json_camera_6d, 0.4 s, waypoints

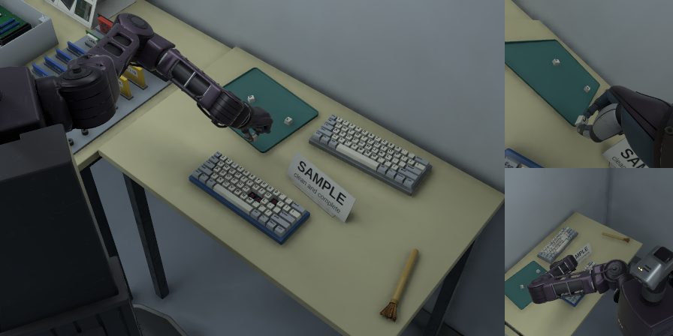R 5 -81 1623, 3 64 77, 69 -57 45, 4, tips 13 27 104, 14 50 105, 5 37 55, -8 35 49, -18 34 44. Base. Camera 1260, -2 -64 -76
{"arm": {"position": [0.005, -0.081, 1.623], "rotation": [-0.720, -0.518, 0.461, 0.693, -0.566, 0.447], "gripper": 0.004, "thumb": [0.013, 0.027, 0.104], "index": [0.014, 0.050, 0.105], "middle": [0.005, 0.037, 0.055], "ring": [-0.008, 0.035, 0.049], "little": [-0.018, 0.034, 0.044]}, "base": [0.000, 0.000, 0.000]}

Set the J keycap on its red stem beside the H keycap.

{"arm": {"position": [0.000, 0.012, 1.549], "rotation": [-0.747, -0.499, 0.439, 0.664, -0.578, 0.474], "gripper": 0.000, "thumb": [0.014, 0.035, 0.102], "index": [0.015, 0.043, 0.103], "middle": [0.005, 0.037, 0.054], "ring": [-0.008, 0.035, 0.049], "little": [-0.018, 0.034, 0.044]}, "base": [0.000, 0.000, 0.000]}
